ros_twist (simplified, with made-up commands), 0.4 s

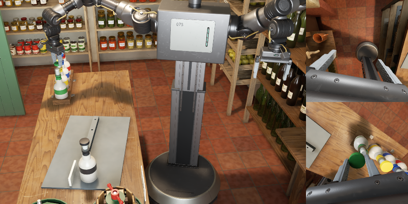R 39 -779 277, 0 0 -100, -49 -87 0, 42. L 430 344 504, 0 0 -100, 0 -100 0, 110. Base. Camera 1719 36 1187, -82 -12 -55, -15 99 1

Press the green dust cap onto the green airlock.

right_twist: {linear: {x: -0.025, y: -0.029, z: -0.022}, angular: {x: 0.00, y: 0.00, z: 0.00}}
right_gripper: {position: 0.029}
left_twist: {linear: {x: 0.000, y: 0.000, z: 0.000}, angular: {x: 0.00, y: 0.00, z: 0.00}}
left_gripper: {position: 0.110}
cmd_vel: {linear: {x: 0.000, y: 0.000}, angular: {z: 0.000}}
